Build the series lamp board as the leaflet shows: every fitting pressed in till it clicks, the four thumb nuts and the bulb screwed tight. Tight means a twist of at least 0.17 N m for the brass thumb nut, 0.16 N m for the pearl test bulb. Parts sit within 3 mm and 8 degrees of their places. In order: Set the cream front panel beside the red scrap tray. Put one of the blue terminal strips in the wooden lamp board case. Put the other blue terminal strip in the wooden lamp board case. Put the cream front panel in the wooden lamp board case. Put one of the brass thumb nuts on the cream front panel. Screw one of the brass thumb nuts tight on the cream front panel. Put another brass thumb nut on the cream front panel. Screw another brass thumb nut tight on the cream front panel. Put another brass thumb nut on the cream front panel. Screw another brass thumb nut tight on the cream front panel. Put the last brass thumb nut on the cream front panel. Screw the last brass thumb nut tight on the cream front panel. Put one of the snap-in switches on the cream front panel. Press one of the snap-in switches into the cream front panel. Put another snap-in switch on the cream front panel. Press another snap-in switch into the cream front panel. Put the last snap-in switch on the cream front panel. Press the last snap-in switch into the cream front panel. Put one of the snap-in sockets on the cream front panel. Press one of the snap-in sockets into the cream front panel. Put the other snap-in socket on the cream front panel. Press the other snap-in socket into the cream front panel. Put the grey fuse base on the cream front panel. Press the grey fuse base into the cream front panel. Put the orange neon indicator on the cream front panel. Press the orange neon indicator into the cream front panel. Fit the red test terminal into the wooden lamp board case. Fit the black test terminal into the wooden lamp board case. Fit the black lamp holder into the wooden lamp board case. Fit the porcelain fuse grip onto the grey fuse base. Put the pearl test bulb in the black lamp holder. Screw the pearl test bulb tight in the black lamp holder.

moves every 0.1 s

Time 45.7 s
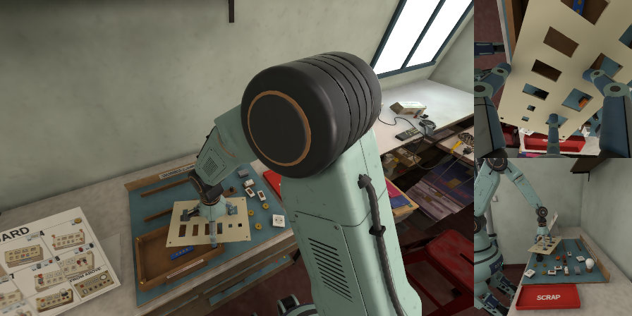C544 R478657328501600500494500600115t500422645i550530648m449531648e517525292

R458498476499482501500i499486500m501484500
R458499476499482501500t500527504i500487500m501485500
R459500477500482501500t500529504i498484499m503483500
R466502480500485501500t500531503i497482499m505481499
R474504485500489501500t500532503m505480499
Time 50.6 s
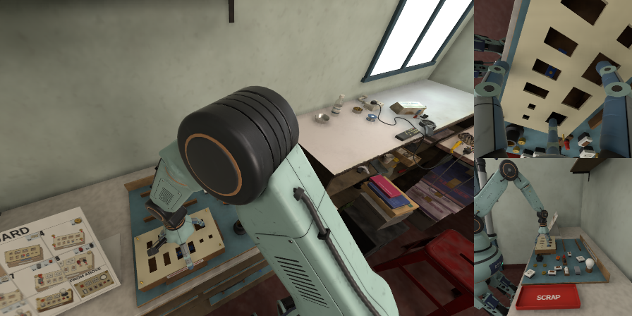C544 R455665315500600500460500592142t500418647i570541647m429541647e501533290

R500485500
R500490500
hold
hold
R507494504500499500500t500506500i495497500m505497500
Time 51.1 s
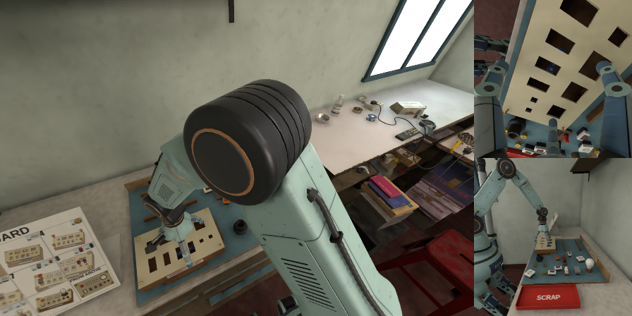C544 R455661315500600500460500592142t500418647i570541647m429541647e503531288

R514488508t500512500i490494500m510494500
R520489511500498500500t500512500i491495500m509495500
R523494513500497499500t500509499i491495499m509495499
R524498514500497499500t500506500i491495500m509495500
R525499514500498500500t500505500i491495500m509495500
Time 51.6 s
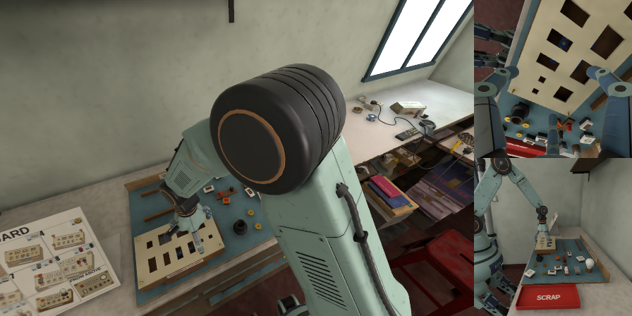C544 R466656321500600500457500590115t500434646i556533647m443533647e510527289

R525500514500498500500t500505500i490494500m510494500
R525501514500497500500t500507500i491494500m509495500
R524501514500497499500t500507500i490494500m509495500
R524502514500497499500t500508500i490494500m510494500
R524503514t500508500i490494500m510494500
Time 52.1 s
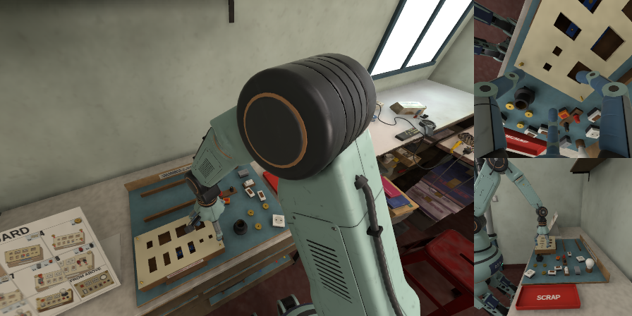C544 R479657328500600499452500588087t500444647i542524647m457525647e516526292

R524503513501498500500t500509500i490494500m510494500
R524503513501497500500t500508500i489494500m511494500
R524504514500497499500t500511500i489494500m511494500
R524505514500497499500t500512500i489494500m511494500
R524505514t500512500i495497500m506496500
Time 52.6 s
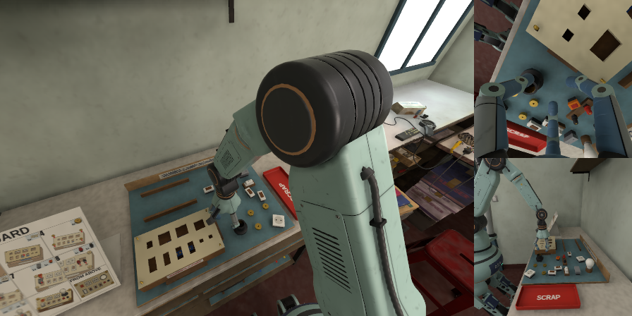C544 R493659336500600500448500585052t500459647i526515647m473516647e521526295

R524505513500498500500t500512500i495497500m505497500
R524505513500497500500t500512500m504498500
R524506514500497500500t500504499i492496498m507496498
R523507514500498499500t500513494i480489490m520488490
R523509513501498499500t500504499i495497498m505497498
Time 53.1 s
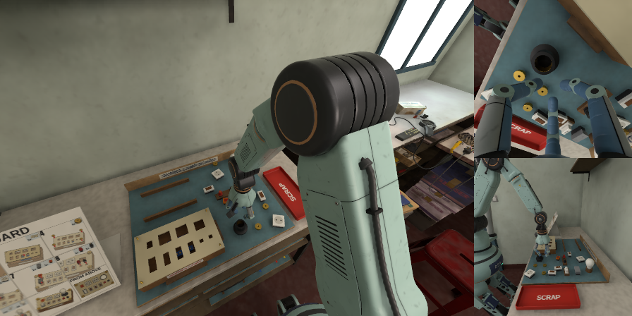C544 R506662343500600499444501583024t500475645i515509644m485509644e526528301

R522510512501497500500t500511497i490494495m510494495
R519511511t500497503i511506505m489506505
R514512508500499499500
R508508504500499499500m490506504
hold
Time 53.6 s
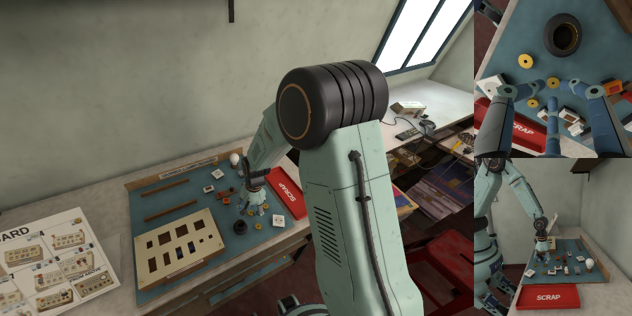C544 R514668348500600499441501581029t500477646i519511646m481511646e528531306

R500500500
hold
R500501500
R500506500
R499512500
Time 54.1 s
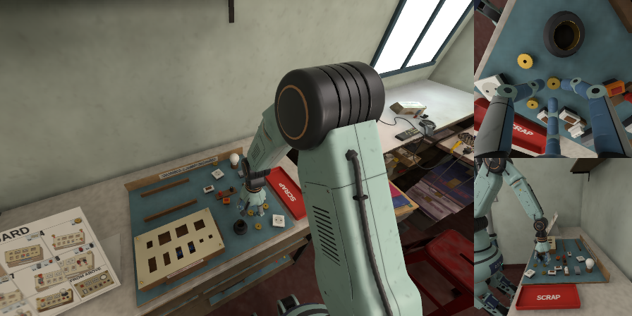C544 R514670348500600500441501581031t500476646i520512647m479512646e528532307

R499515501
R500514501
R500511500
R500507500
hold
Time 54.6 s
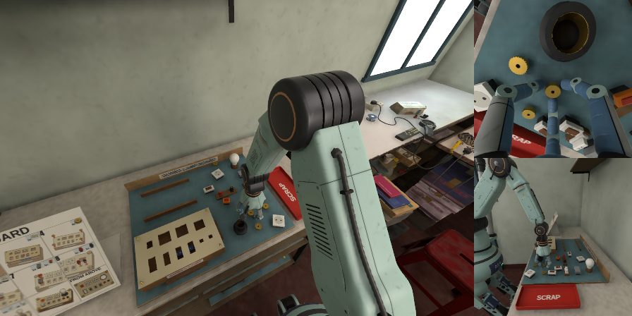C544 R514676348500600500441501581031t500476646i520512647m479512646e527536311

hold
hold
Rt500511500i491495500m510494500
Rt500503499i496498498m504498498
Rt500503500i496498500m503498500
Rt500503499i496498499m503498499
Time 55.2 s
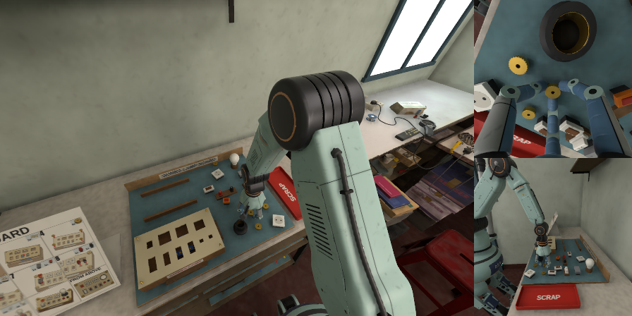C544 R514675348500600500441500581022t500481646i517510647m483509646e527536311

Rt500509497i490494496m510494496
Rt500513495i484491492m516491492
R500498500t500513494i483490490m517490490
R500495500
R498486497500494500500
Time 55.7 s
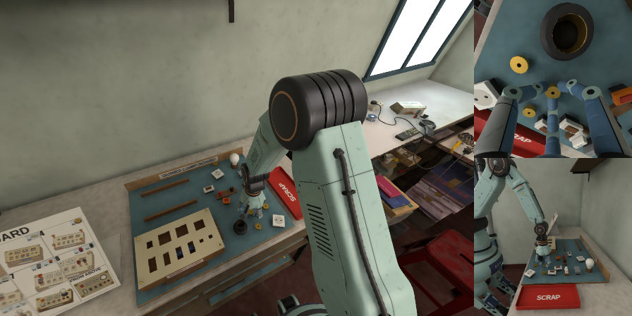C544 R514674348500600500440501580018t500483646i514508646m484509646e527535310

R494474492500483500500i485492491
R490470487500471500500
R486474482500459500500
R484480480500452500500
R484486480499451500500
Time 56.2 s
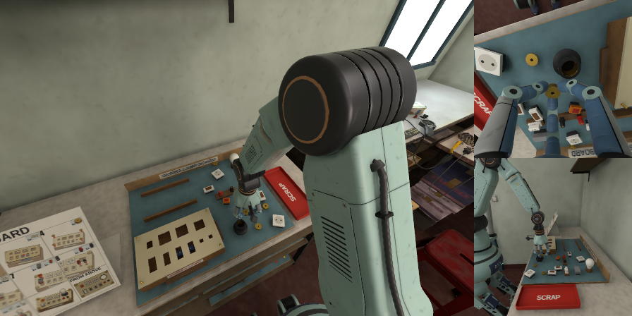C544 R507660340500600501403500523018t500483646i514508646m484508646e527526298

R483489480499451500500
R483490479500451500500
R484492479500451500500
R484494479499450500500
R483495479499450500500
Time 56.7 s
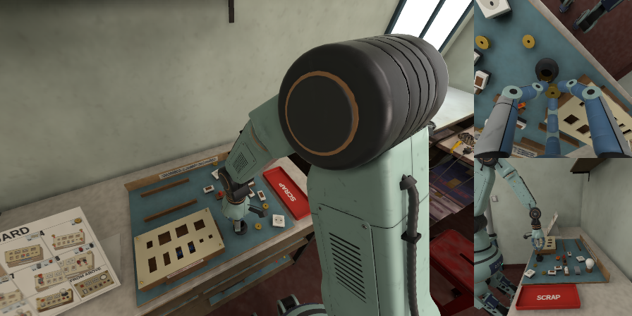C544 R498656328500600500424500435018t500483646i514508646m484508646e526522290

R483496480500451500500
R483497480500451500500
R484497479499451500500
R484499479499451500500
R485501481500453500500
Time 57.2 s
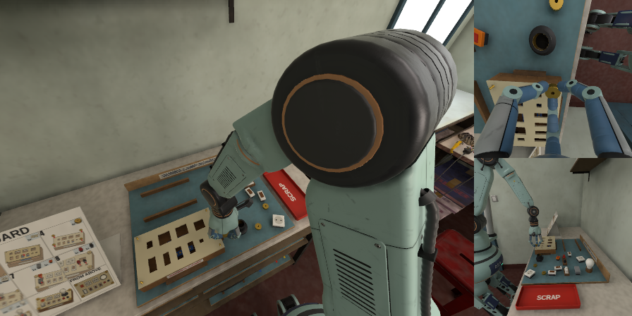C544 R489655317501600500508500400018t500483646i514508646m484508646e523520285

R487503483500460501500
R489504486499468501500
R493506492499480500500
R497508497500492500500i485493492m518491490
R500507499
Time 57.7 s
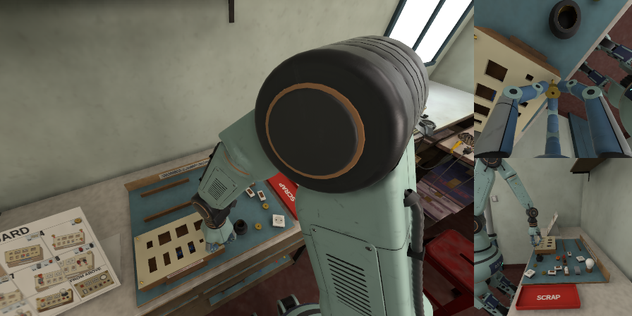C544 R485658312501600500547500412018t500483646i514508646m484509646e520521284

hold
hold
R500500501
hold
R500501501
R500502502
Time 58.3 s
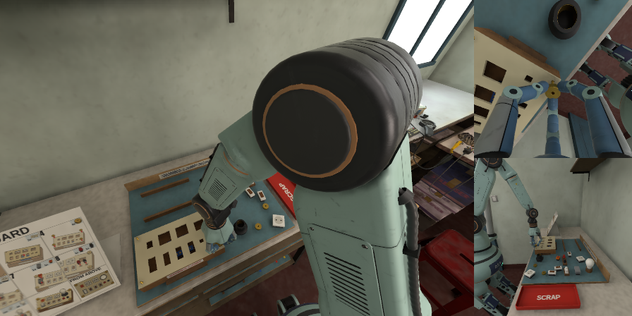C544 R486659312500600500547500412018t500483646i514508646m484509646e519521285

R501504503
R501504502
R500504500
R500505499
R500504499
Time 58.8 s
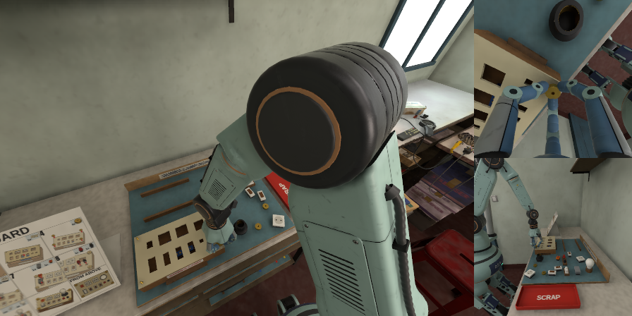C544 R486661313500600500547500412018t500484646i514509646m485509646e518522287

hold
hold
R500502499
R500501498
hold
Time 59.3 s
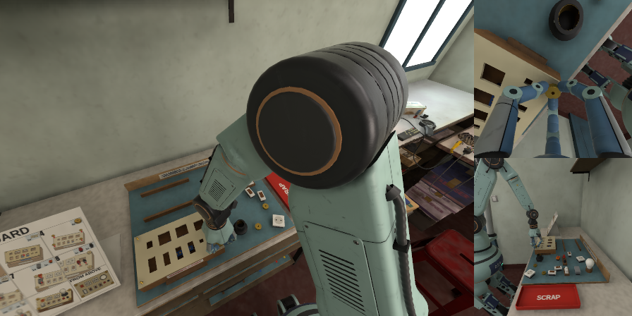C544 R486661313500600500547500412018t500484646i515508646m485509646e518522286

R500502499
R500502500
R500501501
hold
hold
